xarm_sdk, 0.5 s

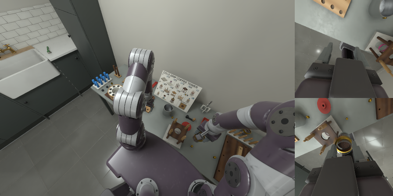R 331 -101 335, 0 -1 -100, -22 -98 1, 49. L 319 306 246, 1 1 -100, 26 -97 0, 70. Base. Head 39 54. Camera -2 47 965, 45 36 -81, 63 -78 0
right.set_servo_cartesian([330.9, -100.7, 335.1, 179.4, -0.2, -12.8])
right.set_gripper_position(448)
left.set_servo_cartesian([318.6, 306.1, 246.3, -179.8, -0.5, 15.1])
left.set_gripper_position(629)
base.move(0.0, 0.0, 0.0)
head.move(38.7, 54.5)

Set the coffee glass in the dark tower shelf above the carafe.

right.set_servo_cartesian([345.2, 1.9, 335.8, 179.8, 0.1, -12.8])
right.set_gripper_position(420)
left.set_servo_cartesian([319.2, 306.1, 245.8, -179.9, -0.4, 15.2])
base.move(0.0, 0.2, 0.0)
head.move(38.6, 54.5)
